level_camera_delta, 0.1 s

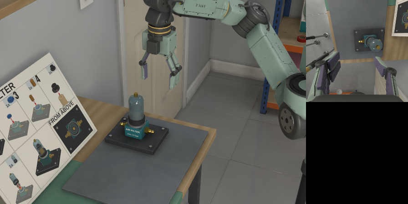R 13 652 1144, -1 100 0, -89 -1 47, 85. Base. Camera 890, 0 54 84, 100 1 0

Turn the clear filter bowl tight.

R516502496500500499500 B500500500
